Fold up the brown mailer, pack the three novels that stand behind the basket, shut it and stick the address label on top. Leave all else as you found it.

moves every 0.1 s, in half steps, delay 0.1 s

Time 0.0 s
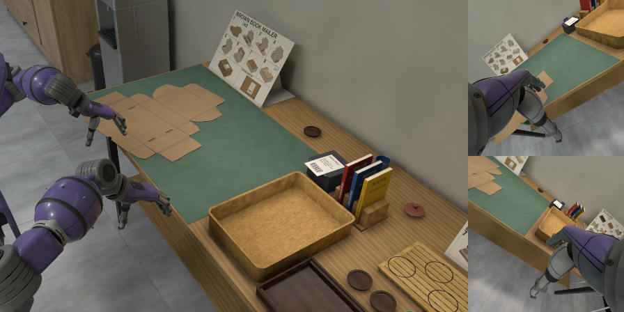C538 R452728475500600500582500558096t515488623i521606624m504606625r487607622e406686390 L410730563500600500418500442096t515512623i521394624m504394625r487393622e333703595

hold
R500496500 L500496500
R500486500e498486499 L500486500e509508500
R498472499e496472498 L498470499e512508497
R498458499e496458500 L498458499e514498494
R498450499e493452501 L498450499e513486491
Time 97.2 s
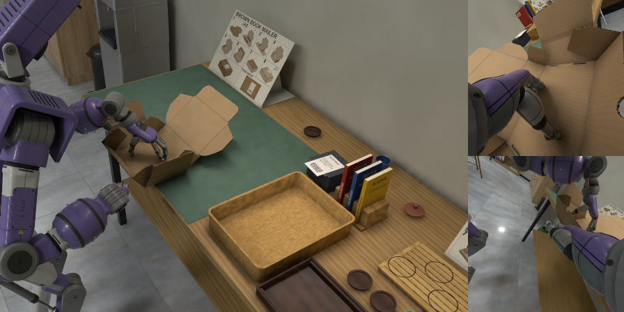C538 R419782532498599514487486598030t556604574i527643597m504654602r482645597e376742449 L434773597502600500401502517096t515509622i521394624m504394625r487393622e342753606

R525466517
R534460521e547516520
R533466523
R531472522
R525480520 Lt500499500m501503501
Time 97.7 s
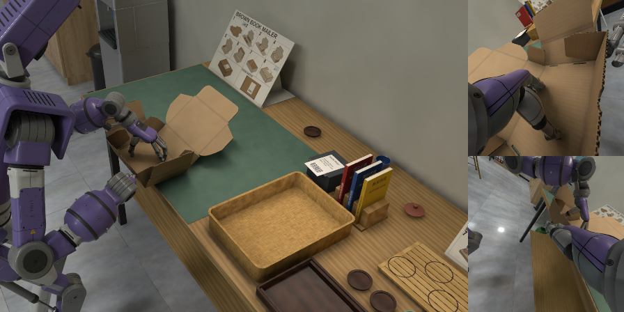C538 R425774537498599514487486598030t556604574i527643597m504654602r484644598e384745453 L434773597502600500401502517096t515509622i521394624m504394625r487393622e342753606

R498498499r498501499
R465516476
R447526461r498501499
R448526462e427476472 Lm500502501
R470516477r501500500
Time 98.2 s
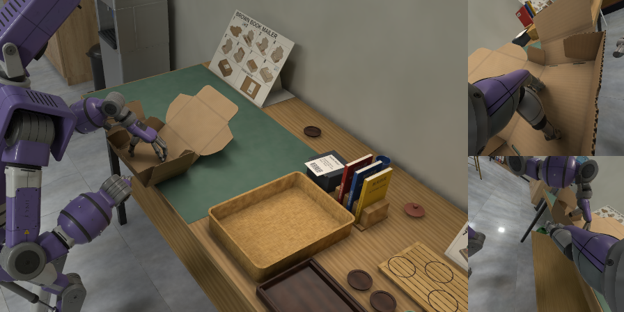C538 R420776533498599514487486598030t556604574i527643597m504654602r482645597e381743450 L434773597502600500401502517096t515508622i521394624m504394625r487393622e342753606

R488506492r501500500
hold
Lm500502501
hold
Rt501500500i500499501
Rt516486508i498493508m500495504r500498502
Rt522459526i496481518m500482514r501491509 Lt501500501
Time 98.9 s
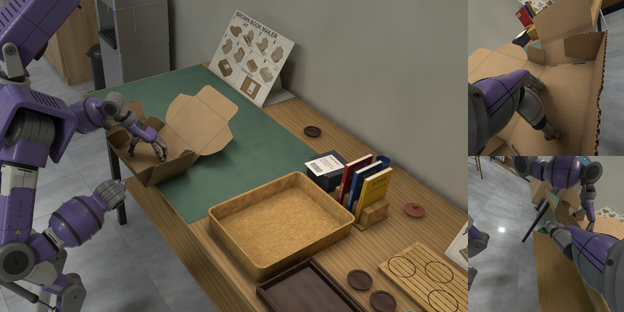C538 R417777531498599514487486598030t556604574i527643597m504654602r483645597e375741448 L434773597503600500401503517096t515508622i521394624m504394626r487393622e342753606

Rt506429542i495472522m500466520r503483514
Rt466411543i496472519m500466516r504469520
Rt445422526i498480511m500474510r503476514
Rt453452508m500485503r502483508
Rt476476497r501491504
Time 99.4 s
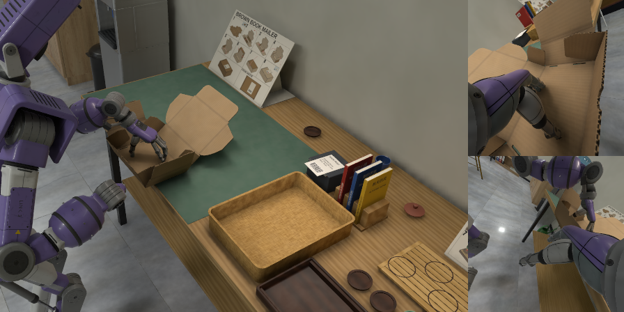C538 R417777531498599514487486598086t544511626i521610622m504614624r486616618e375741448 L435773597502600500401502517096t516508623i521394624m504394626r487393622e342753606

Rt487491498 Lm500501500
hold
hold
hold
hold
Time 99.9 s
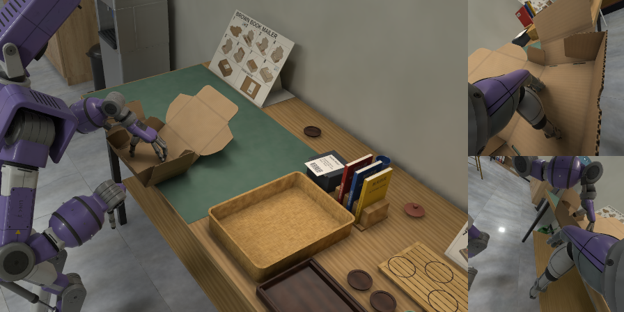C538 R417777531498599514487486598096t515488623i521606624m504607625r487607622e375741448 L435773597502600500401502517096t516508623i521394624m504394625r487393622e342753606

Lm501500500
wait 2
R513496502498512511500t500507501i500496501m500495500r500495500
R528492502498522520500t500513501i500490501m500489500r500490500 Lt500499500m500500501
R535490502496530527500t500515501i500487501m500487500r500489499
R534490504496530527500i500487500m500487500r500490499
R537490506495530525500i500488500m500488500r500489500 Lt500500499
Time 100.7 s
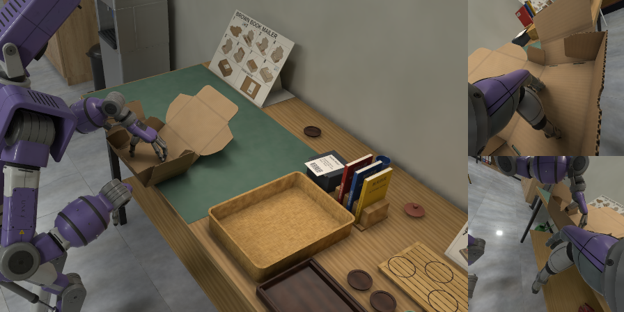C538 R421776531489598513501487599083t515498624i521596625m504597625r487598622e378743450 L434773597502600500401502517096t516508623i521394624m504394625r487393622e342753606

R537488506496528524500i500488500m500488500r500487500
R537488506497528525500t500501498i500488500m500488500r500487500
R539486507497530525500t500507499i500488500m500488500r500488500
R542488510497530525500t500512500i500488500m500488500r500488500e528516527
R544486511497530525500t500512500i500493500m500490500r500488500e528516529
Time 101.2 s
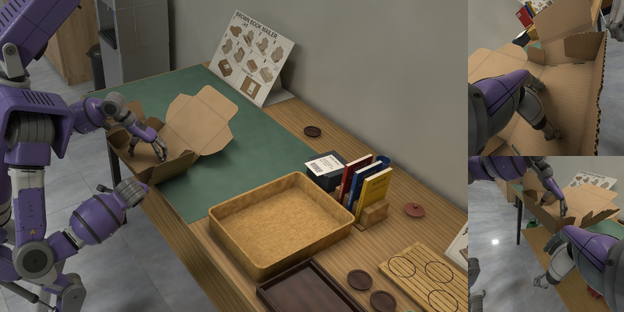C538 R429773532472595515526493596059t515505624i521579625m504580625r488581621e385747455 L434773597503600500401503517096t516508622i521394624m504394626r487393622e342753606

R543486512499530526500t500512500i500495500m500495500r500495500 Lm500501500
R546484515499530526500t500511500i500497500m500497500r500496500 Lt501500501
R548484518500528524500t500503500i500497500
R552482524500528524500t501514497i500489498m500494499
R553484529502528526500t500503500i500499500m500499500
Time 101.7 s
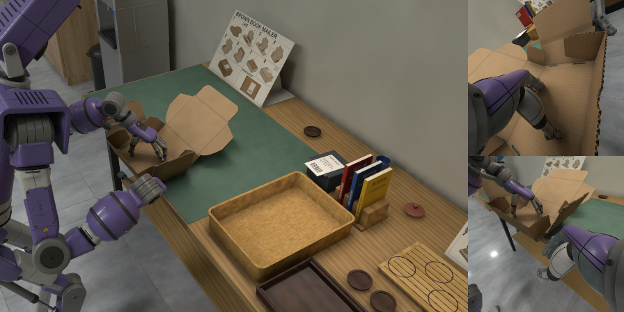C538 R441769536454585525554504584030t515523624i521568625m504568625r488568622e394750462 L434773597502600500401502517096t516508623i521394624m504394625r487393622e342753606

R556484531502530526500t501509498i500496499m500498499
R561484535502530526500t499497502i500505501m500502501 Lm500499500
R566484538503530524500t500497501e546504549 Lm500499500
R569486540503528524500t499496501e549502556 Lm500499500
R573486543502528526500 Lm500499500
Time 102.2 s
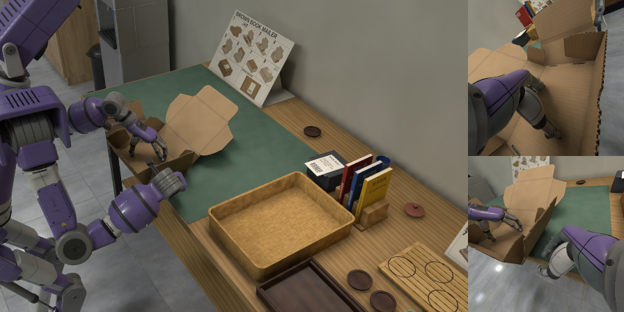C538 R455764545444573539571517568023t515528624i521566625m504567625r488568621e407751472 L434773597502600500401502517096t516508623i521394624m504394625r487393622e342753606

R578488546502528526500i500501500 Lm500500501
R581488548502530526500 Lm500500501
R584488551502530526500 Lm500500501
R581490551502528526500 Lm500500499
R579490552501528527500 Lm500500499
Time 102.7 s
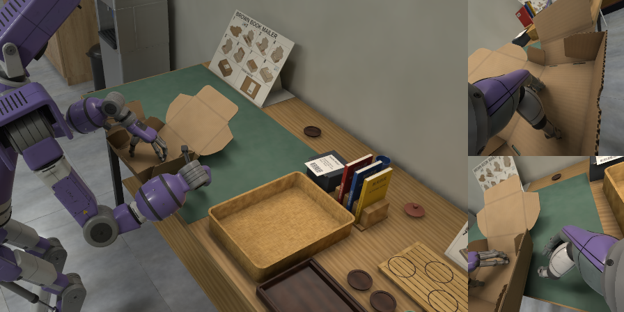C538 R475760558440558555580535550025t515527624i521567625m504567626r488568621e421748487 L434773597502600500401502517096t516508623i521394624m504394626r487393622e342753606

R574490548498528528500
R568490547498528528500
R560488544501528527500 Lm500500501
R554490542501526527500
R551488542501526527500
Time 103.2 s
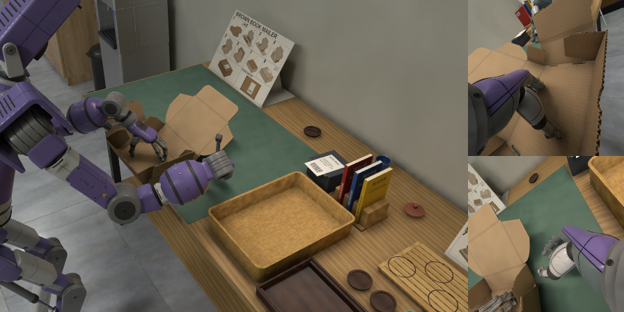C538 R493757570442542570578555531025t515527624i521567625m504567626r488568621e434740501 L434773597502600500401502517096t516508623i521394624m504394625r487393622e342753606

R548490540498526528500
R548490540498526528500
R546490539500526529500 Lt500500499
R541490536499524526500
R527494521499516516500
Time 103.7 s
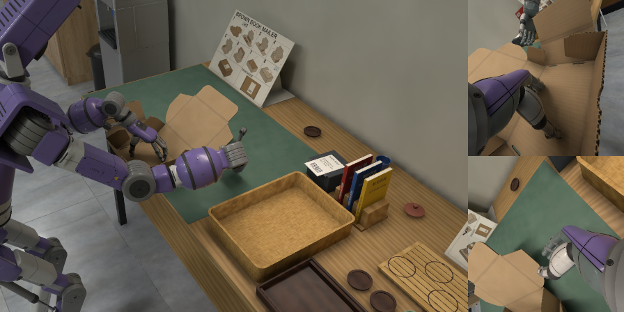C538 R506753581450528582566574515025t515527624i521567625m504567626r488568621e443728512 L434773597502600500401502517096t516508623i521394624m504394625r487393622e342753606

R512498508 Lt500499500
hold
R502500501
hold
hold
hold
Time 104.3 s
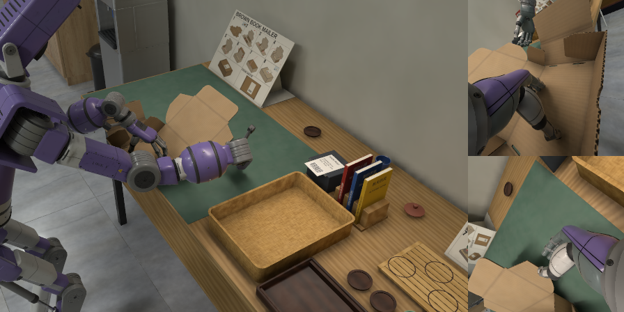C538 R510752584454525585561579510025t515527624i521567625m504567626r488568621e446724515 L434773597502600500401502517096t516509622i521394624m504393625r487393622e342753606

hold
hold
hold
hold
hold
hold
hold
hold
Lm500500501
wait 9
Lm500500499
hold
hold
hold
Lm500501501
hold
Lt501500500
hold
hold
